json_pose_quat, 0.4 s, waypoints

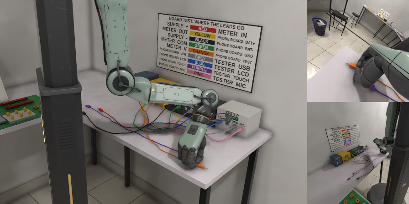R 328 -181 -3, 4 -8 -100, -88 -48 0, 0, tips 22 42 128, 25 63 130, 8 52 89, -13 49 79. Base. Camera -195 -1003 643, 36 85 -38, 93 -38 3
{"arm": {"position": [0.328, -0.181, -0.003], "rotation": [0.023, 0.859, -0.510, 0.038], "gripper": 0.000, "thumb": [0.022, 0.042, 0.128], "index": [0.025, 0.063, 0.130], "middle": [0.008, 0.052, 0.089], "ring": [-0.013, 0.049, 0.079]}, "base": [0.000, 0.000, 0.000]}

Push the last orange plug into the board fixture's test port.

{"arm": {"position": [0.328, -0.181, 0.007], "rotation": [0.023, 0.863, -0.504, 0.041], "thumb": [0.023, 0.049, 0.126], "index": [0.027, 0.056, 0.127], "middle": [0.008, 0.052, 0.082], "ring": [-0.013, 0.049, 0.074]}}
